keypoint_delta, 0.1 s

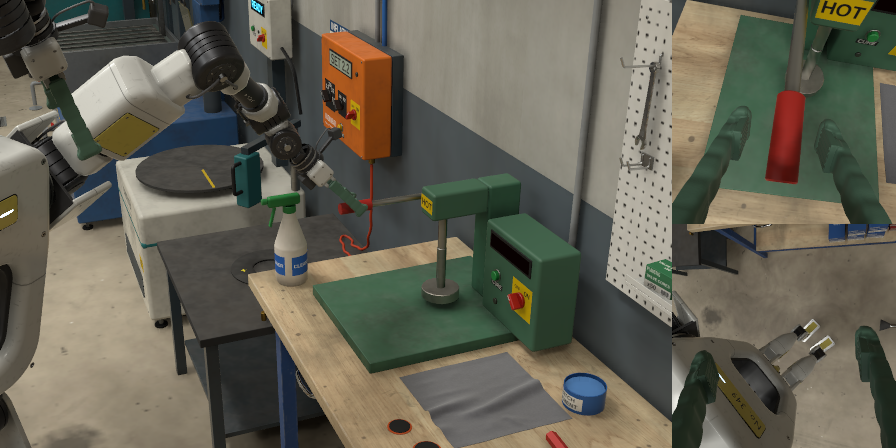R -387 405 1240, 12 91 40, 51 29 -81, 124. L 31 849 1971, 64 73 24, 35 0 -94, 60. Camera 2064, -1 42 91, 100 1 0

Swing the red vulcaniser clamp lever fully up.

R500500500 L501500499486500536512500465
